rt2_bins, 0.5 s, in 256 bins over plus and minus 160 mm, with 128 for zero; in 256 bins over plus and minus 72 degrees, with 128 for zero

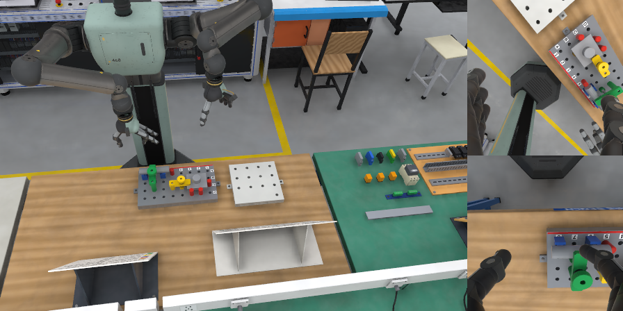R 383 -21 182, 0 0 -100, -6 100 0, 79, tips 0 -49 145, 23 102 129, 0 47 146, -23 102 129. L 405 330 353, 0 0 -100, 72 -69 0, 126, tips 0 76 145, 23 -74 147, 0 -74 147, -23 -74 147. Base. Camera 1481 222 1379, -63 11 -77, 13 99 4

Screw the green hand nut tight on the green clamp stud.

1 128 128 128 128 128 128 94 128 128 128 128 128 128 128 128 128 128 128 128 128 128 128 128 128 128 0 128 128 128 128 128 128 128 128 128 128 128 128 128 128 128
